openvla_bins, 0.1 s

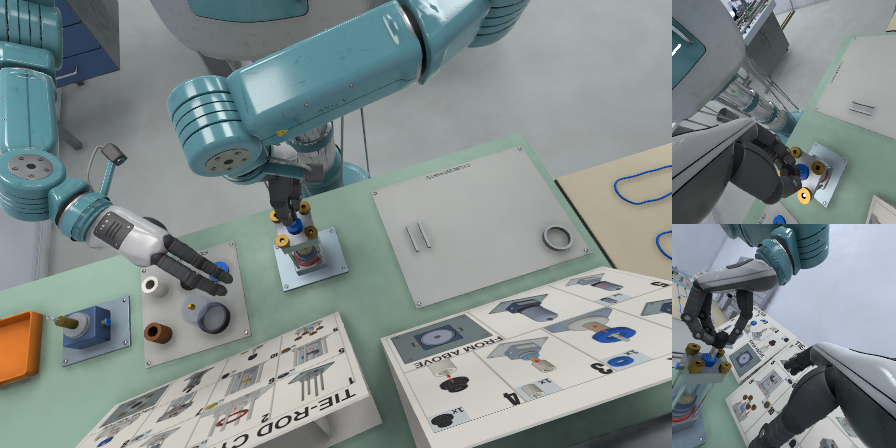R -187 58 512, 54 46 70, 67 27 -69, 96, tips 15 -12 123, 21 106 124, 4 106 125. L -70 -21 536, 7 71 70, -9 71 -70, 16, tips 16 -30 124, 23 -58 125, 6 -63 125. Base. Camera 669, -10 -43 -90

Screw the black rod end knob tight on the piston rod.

128 128 128 128 128 128 255 128 128 128 128 128 128 128 128 128 128 128 128 129 129 130 3 128 128 128 128 128 128 128 128 128 128 128 128
